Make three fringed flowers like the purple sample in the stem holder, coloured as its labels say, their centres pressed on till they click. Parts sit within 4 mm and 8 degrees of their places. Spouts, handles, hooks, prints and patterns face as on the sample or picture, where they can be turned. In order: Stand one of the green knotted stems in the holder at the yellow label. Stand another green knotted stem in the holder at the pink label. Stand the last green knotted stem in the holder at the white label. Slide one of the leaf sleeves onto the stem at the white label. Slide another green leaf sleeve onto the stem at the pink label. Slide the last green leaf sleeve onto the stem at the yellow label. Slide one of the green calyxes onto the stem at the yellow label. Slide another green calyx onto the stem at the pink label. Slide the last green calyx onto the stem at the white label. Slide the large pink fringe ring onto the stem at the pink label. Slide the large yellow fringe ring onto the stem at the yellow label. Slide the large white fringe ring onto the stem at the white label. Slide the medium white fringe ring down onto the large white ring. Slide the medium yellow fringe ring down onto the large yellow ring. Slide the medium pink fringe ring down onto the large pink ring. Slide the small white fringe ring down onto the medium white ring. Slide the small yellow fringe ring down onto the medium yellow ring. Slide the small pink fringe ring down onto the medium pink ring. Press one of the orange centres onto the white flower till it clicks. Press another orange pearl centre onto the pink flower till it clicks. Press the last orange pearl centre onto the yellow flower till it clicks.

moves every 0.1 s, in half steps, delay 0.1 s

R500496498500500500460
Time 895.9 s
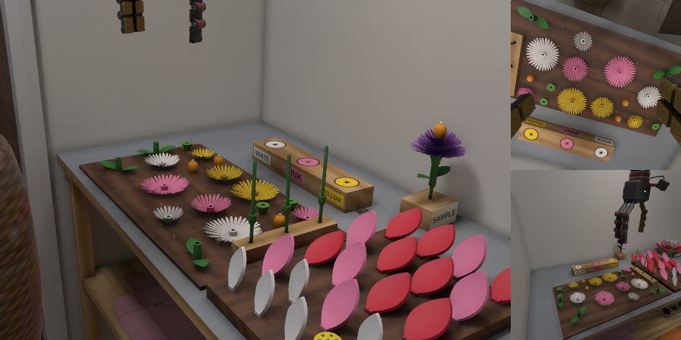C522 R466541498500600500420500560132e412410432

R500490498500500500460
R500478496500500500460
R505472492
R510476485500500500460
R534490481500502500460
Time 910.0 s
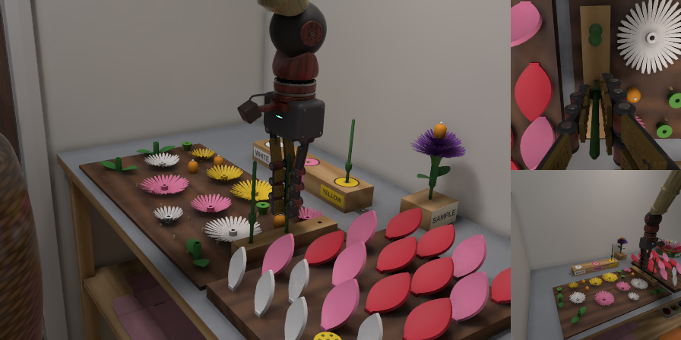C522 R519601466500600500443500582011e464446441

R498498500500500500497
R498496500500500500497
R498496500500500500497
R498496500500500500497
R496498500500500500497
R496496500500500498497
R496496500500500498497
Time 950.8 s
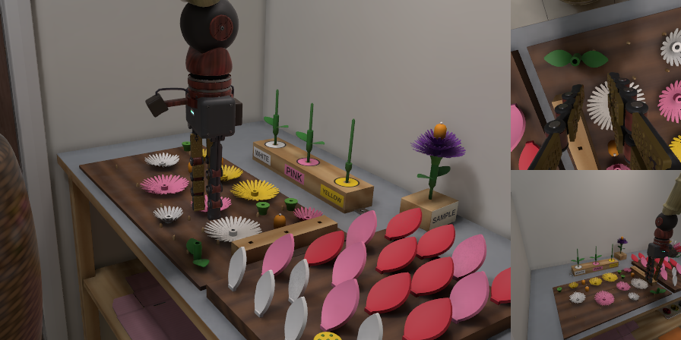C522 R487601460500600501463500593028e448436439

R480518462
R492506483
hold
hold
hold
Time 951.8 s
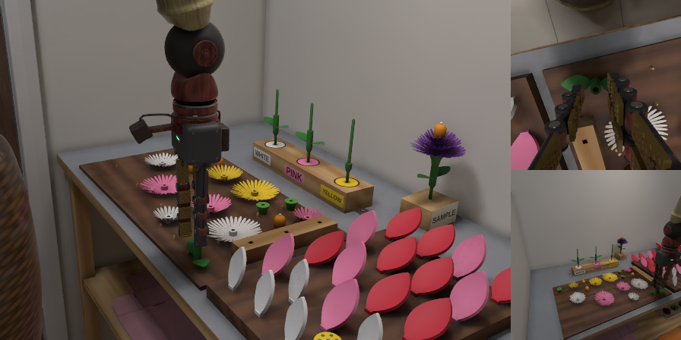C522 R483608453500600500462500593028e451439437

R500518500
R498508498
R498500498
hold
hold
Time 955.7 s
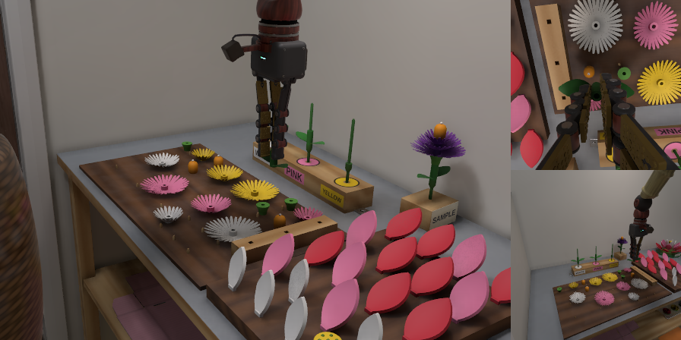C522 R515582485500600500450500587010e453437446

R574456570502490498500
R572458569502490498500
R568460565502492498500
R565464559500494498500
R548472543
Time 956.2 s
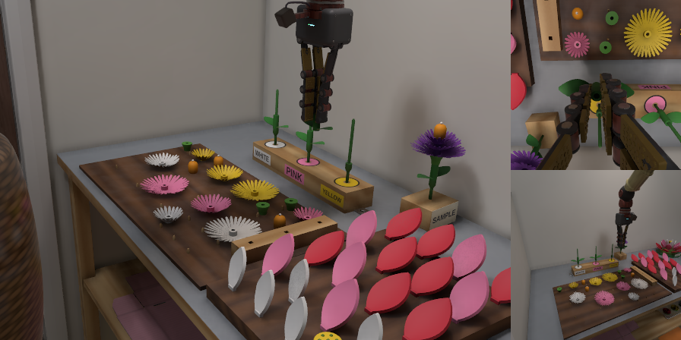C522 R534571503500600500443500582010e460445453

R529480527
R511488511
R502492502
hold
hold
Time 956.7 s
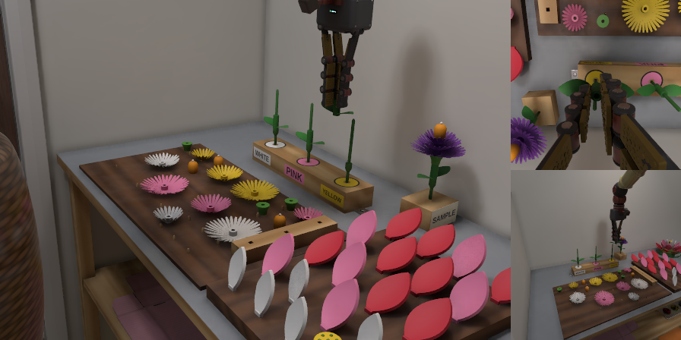C522 R542567510501600500442501581010e464449457

hold
hold
hold
R496498500
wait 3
R509498507500498500500
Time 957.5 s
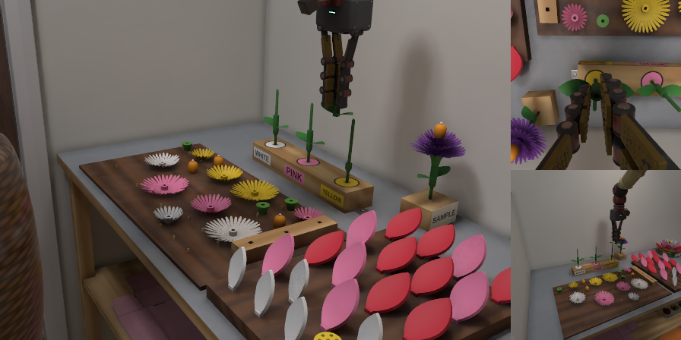C522 R542568510501600500442501581010e464449457

R523500514
R534502519500498500500
R536502520500498500500
R528500517
R517500510
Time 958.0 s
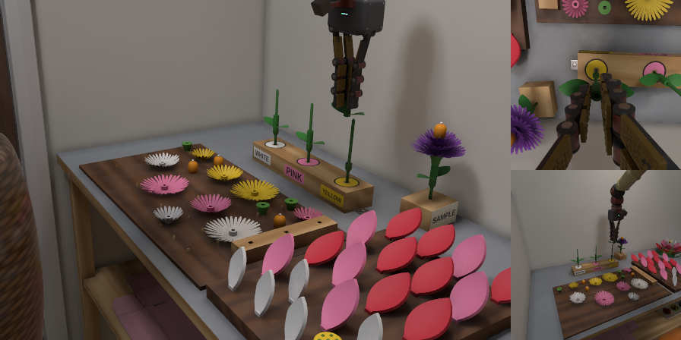C522 R548569514500600500440500580010e468456459

R506504505
R500508500
R496512500
R496516500
R496524500
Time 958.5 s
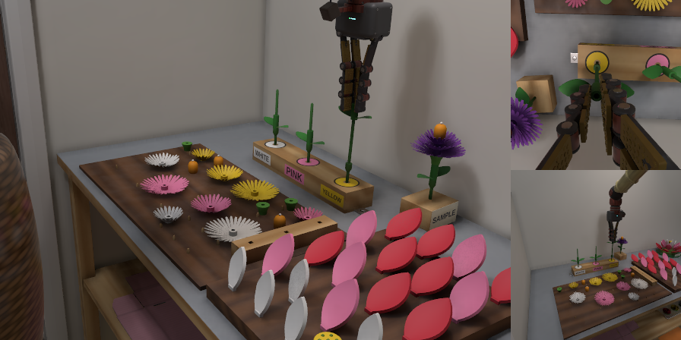C522 R551571515500600500440500580010e471460461

R496534498
R496546498
R494552497
R494554499
R494550499
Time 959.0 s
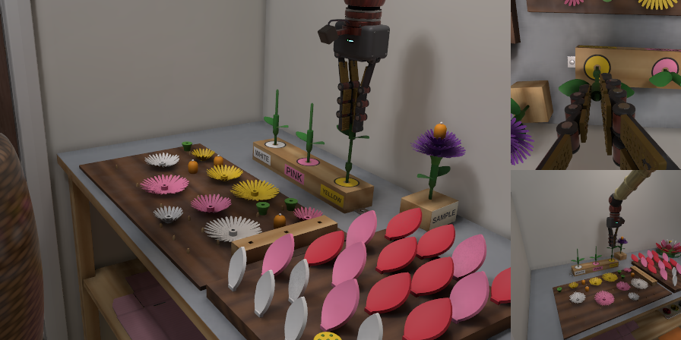C522 R551582515500600500440500580010e473465462

R496540500
R498526500
R496516500
R496506498500498500517
hold
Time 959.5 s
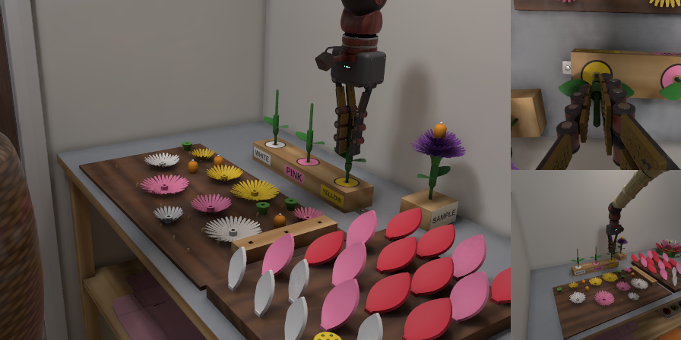C522 R551592515500600500440500580010e474470463

R498496500
hold
hold
hold
hold
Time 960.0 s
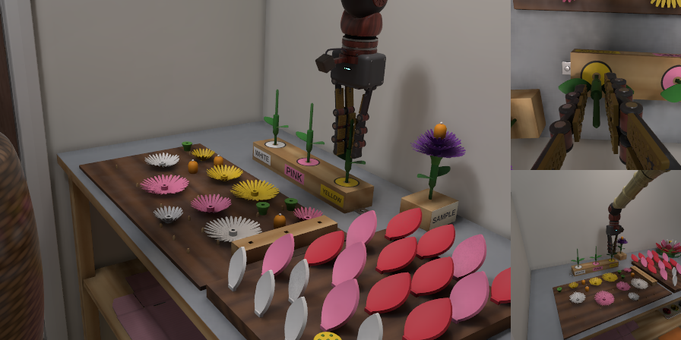C522 R551593515500600500439500580025e475471463

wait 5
R496494498
hold
hold
hold
R485494490
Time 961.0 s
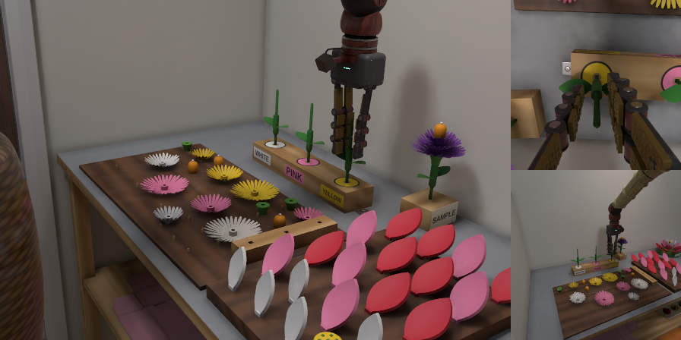C522 R551592515500600500439500580028e474470463

R470492481
R449490467502494498500
R436492459502486498511
R433500461500474500500
R439510470498466502500
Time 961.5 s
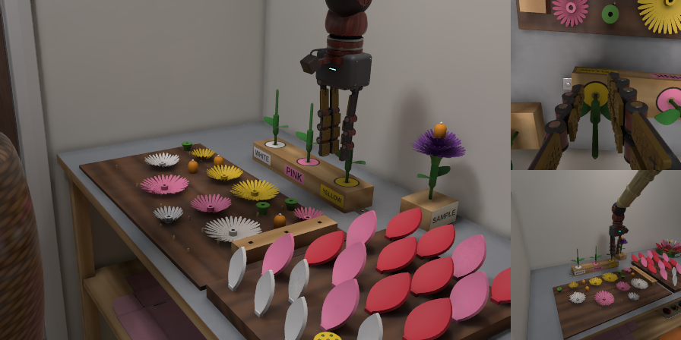C522 R542592509501600501436500577028e470461460

R446520477498462502500
R450526481500460502500
R451534483500460502500
R453538487500464500500
R463536488500474500500
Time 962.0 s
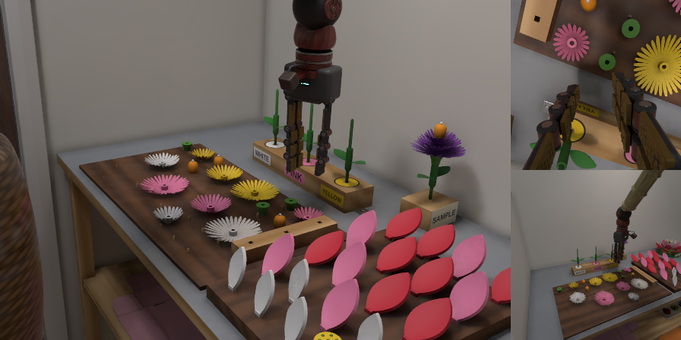C522 R528598503500600500414500551039e465456458

R475528491500484500500
R486516495500492500500
hold
hold
hold
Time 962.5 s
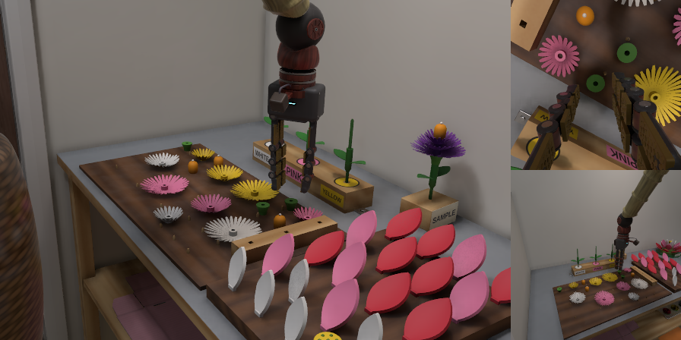C522 R523605501501600500408500539039e464458459

R498510498
R498526498
R496536498500500502500
R498534500
R498522500
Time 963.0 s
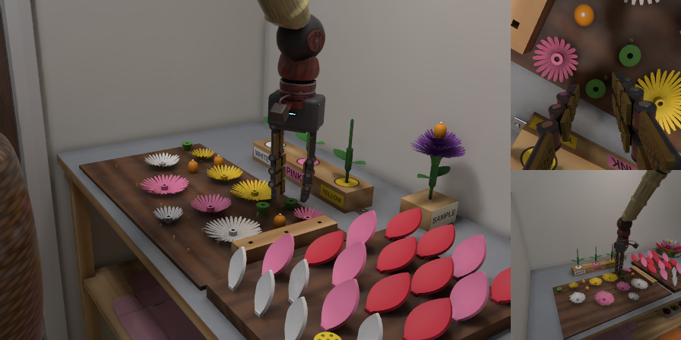C522 R523611501499600500408499539039e466461460

R498510498
R498500500
hold
R498496500500500498480
hold
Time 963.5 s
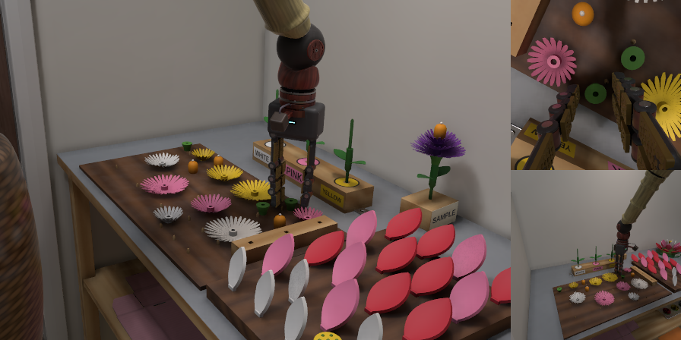C522 R523613501500600500408500539039e467464461

hold
hold
hold
hold
hold
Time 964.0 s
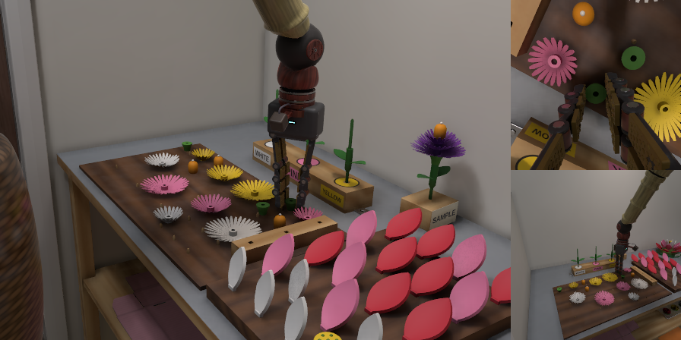C522 R523613501500600500408500539022e467464461

hold
R498484500500500500495
R500466500500502500500
R510438503500506500500
R520418506500512500500
R533402511500524502500
R539400512500532502500
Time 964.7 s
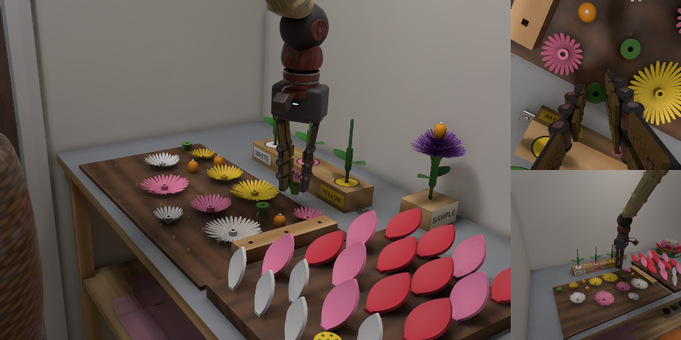C522 R525603502500600501410500543022e465458459

R543402514500536500500
R545406514498536500500
R545408514498534500500
R545416514500530500500
R535438512500520500500
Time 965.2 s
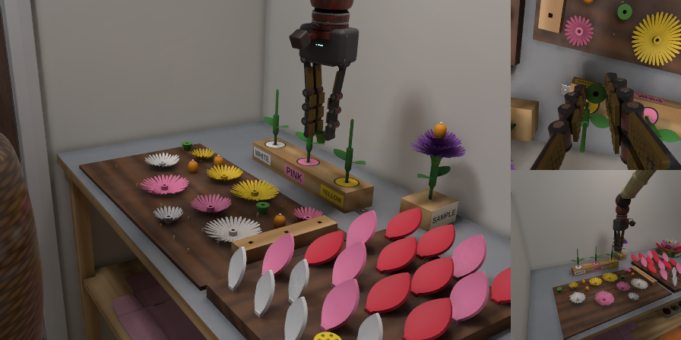C522 R537578505500600500427500568022e464451456

R523460506
R510482503
Re507502509
R494498499
hold
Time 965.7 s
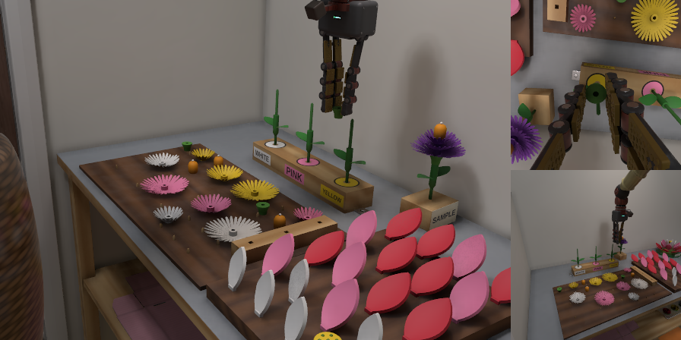C522 R543570507499600500433500574022e465450456

R498496502
R507498509
R520500520
R529502531
R531502533
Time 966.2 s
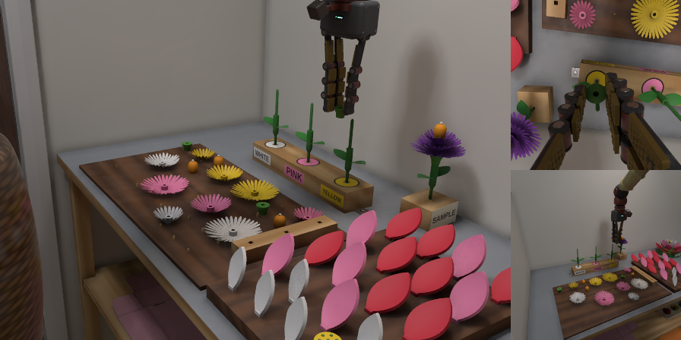C522 R544570509499600500433500574022e467452457

R524500526
R515500516
R503504506
R498508500
R498512500
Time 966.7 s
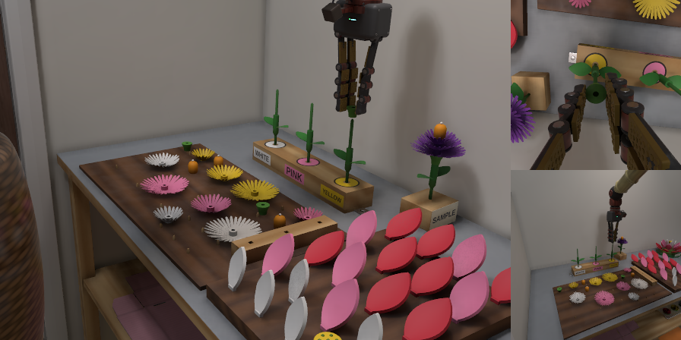C522 R550571515499600500433500574022e471459461

R498516500
R498524500
R498530500
R496538498
R496542498
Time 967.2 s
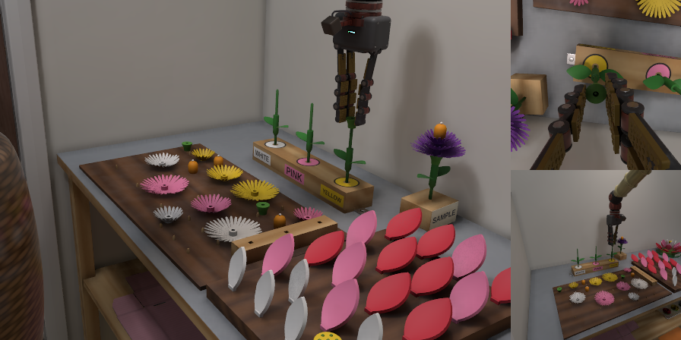C522 R551577515499600500433500574022e472463462

R496536498
R498524500
R498512500
R496506500500502498516
R496500500
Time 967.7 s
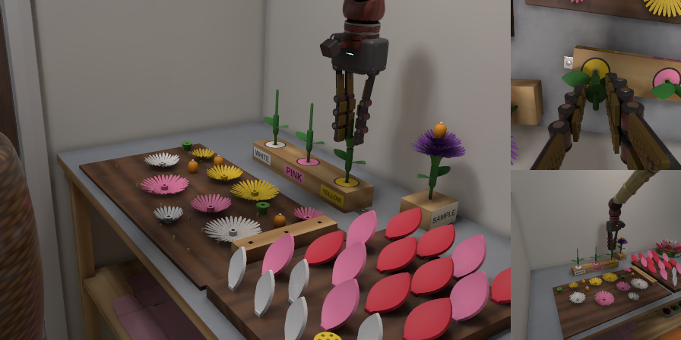C522 R551586515499600500433500574022e474467463

R496498500500500500500
hold
hold
hold
hold
